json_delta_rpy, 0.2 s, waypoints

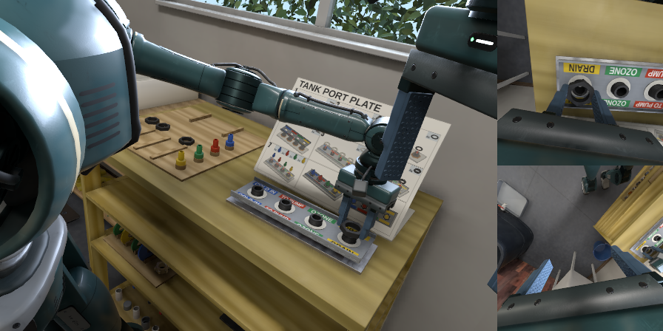R 383 -290 1226, 0 0 -100, 0 100 0, 110. L 592 61 924, 0 0 -100, -54 84 0, 43. Base. Camera 198 -449 1341, 24 85 -46, 97 -20 13

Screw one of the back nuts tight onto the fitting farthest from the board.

{"right": {"position": {"x": -0.1, "y": -0.2, "z": 0.0}}, "left": {"position": {"x": 0.0, "y": 0.0, "z": -6.0}, "rotation": {"roll": 0.6, "pitch": -0.1, "yaw": 0.5}, "grip": 0.33}, "base": {"forward": -0.1, "left": 0.0, "turn_left": 0.0}}
